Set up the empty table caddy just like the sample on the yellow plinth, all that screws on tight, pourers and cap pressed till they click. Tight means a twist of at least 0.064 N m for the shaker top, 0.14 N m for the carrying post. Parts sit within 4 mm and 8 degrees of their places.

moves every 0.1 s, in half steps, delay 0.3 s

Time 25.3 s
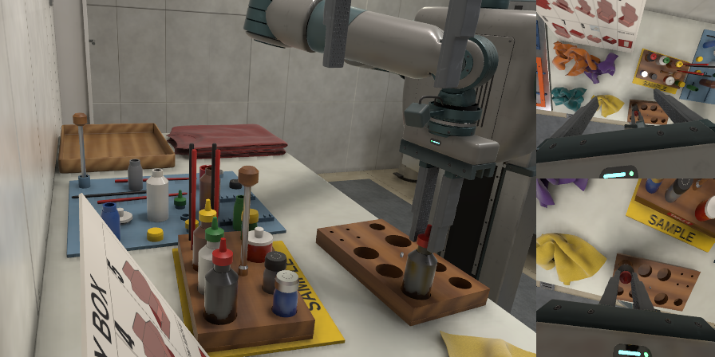C520 R566581412499600500453500588028e506502470 L530515374500600500438500579128e612470368

R500490502
R500474502
R500448502
R500418504e501446512
R493408509e496444518
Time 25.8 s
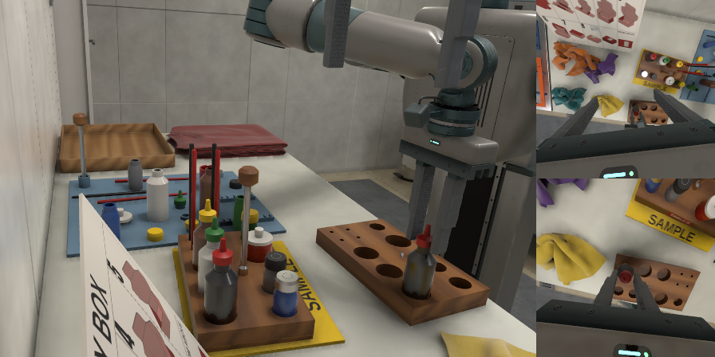C520 R565580412499600500453500588038e506502471 L530515374500600500438500579128e612470368

R480418520500502500500
R457446539
R429474558500504500500
R404492577500504500506
R386502591500506500500
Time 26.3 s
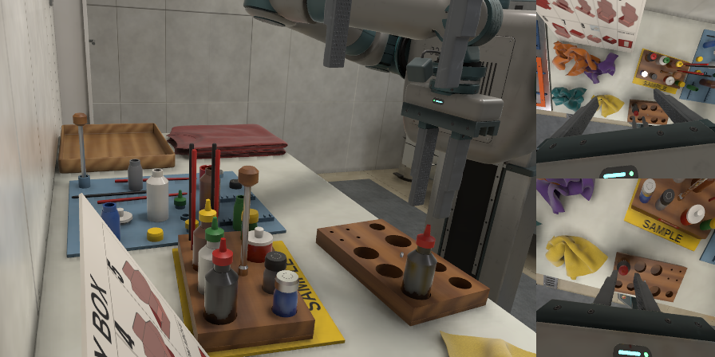C520 R563565414499600500453500588038e504492475 L530515374500600500438500579128e612470368

R379506600500506500500
R377508604500506500500e412512628
R375510604502506500500e420512633
R375510602502506500500e429512637
R375510602502506500500
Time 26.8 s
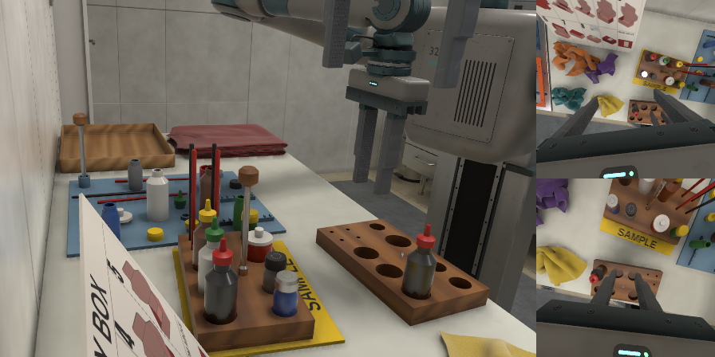C520 R541565431500600499457501590044e486493496 L530515374500600500438500579128e612470368

R375508602502506500500
R375508604502506500500
R375510604502506500500
R377510602502506500500e473520642
R377510602500506500500
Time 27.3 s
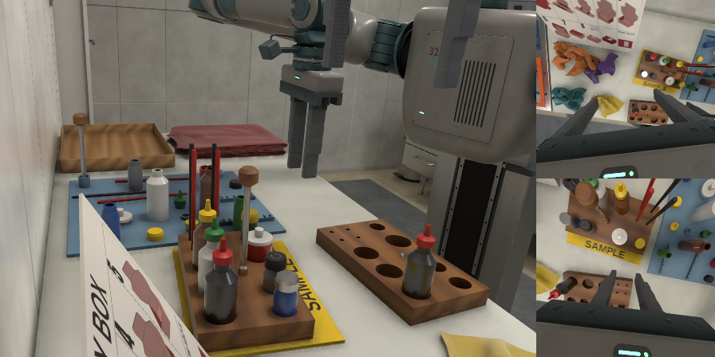C520 R515567451500600499460500592044e473496525 L530515374500600500438500579128e612470368

R375508602500506500500
R375508602500506500500
R375510602502506502500e502524619
R377514600502506502500e507522608
R386524593502506502500e511522596
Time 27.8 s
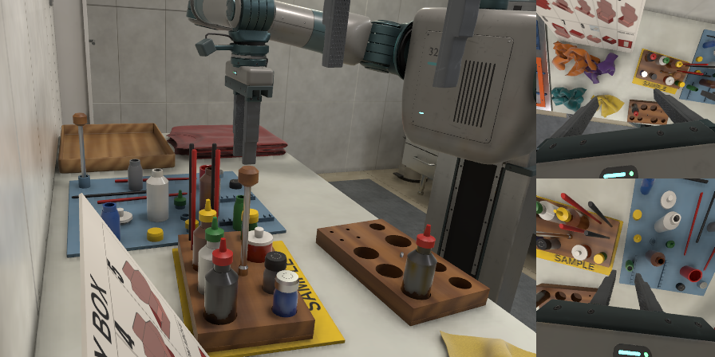C520 R489569472501600499464501593044e469501555 L530515375500600500438500579128e612470368

R399540585502506500500e511528578
R417564569
R433588552500504502500
R453596539
R473584525
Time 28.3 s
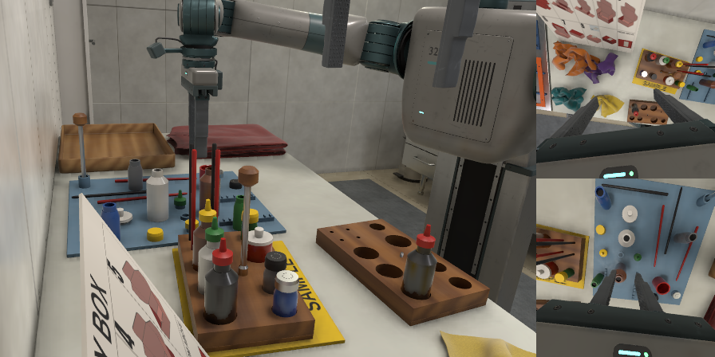C520 R466576490501600500468500595044e471506575 L530515375500600500438500579128e612470368

R488556513
hold
hold
hold
hold
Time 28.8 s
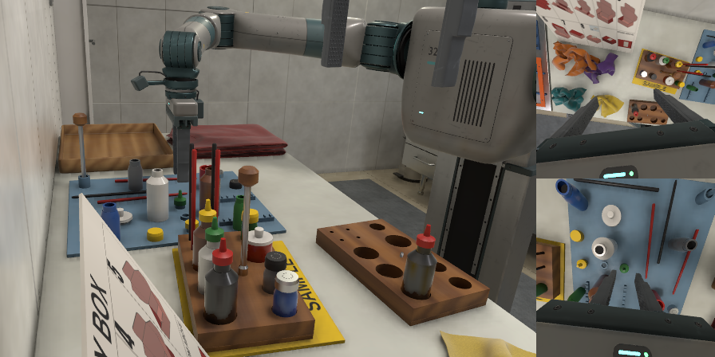C520 R460591495500600500469500595044e471514579 L530515375500600500438500579128e612470368

hold
R502498500
hold
hold
hold
hold
R504498497
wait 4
